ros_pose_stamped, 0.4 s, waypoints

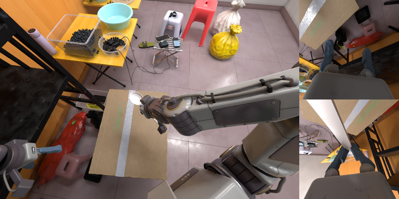R 362 -98 227, 51 11 -85, -21 98 0, 2. L 370 271 264, 0 0 -100, 0 100 0, 72. Base. Head -32 66. Camera 210 -31 665, 35 -21 -91, -52 -85 0
right_pose: {position: {x: 0.3622, y: -0.0982, z: 0.2273}, orientation: {x: -0.099, y: 0.957, z: 0.030, w: 0.270}}
right_gripper: {position: 0.0022}
left_pose: {position: {x: 0.3697, y: 0.2712, z: 0.2644}, orientation: {x: 0.000, y: 1.000, z: 0.000, w: 0.000}}
left_gripper: {position: 0.0720}
base: {forward: 0.0000, left: 0.0000, turn_left: 0.000}
head: {pan: -0.551, tilt: 1.149}

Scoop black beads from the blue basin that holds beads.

right_pose: {position: {x: 0.3629, y: -0.0993, z: 0.2277}, orientation: {x: -0.099, y: 0.957, z: 0.030, w: 0.270}}
right_gripper: {position: 0.0005}
left_pose: {position: {x: 0.3705, y: 0.2701, z: 0.2645}, orientation: {x: 0.000, y: 1.000, z: 0.000, w: 0.000}}
base: {forward: 0.0690, left: -0.0857, turn_left: 0.214}
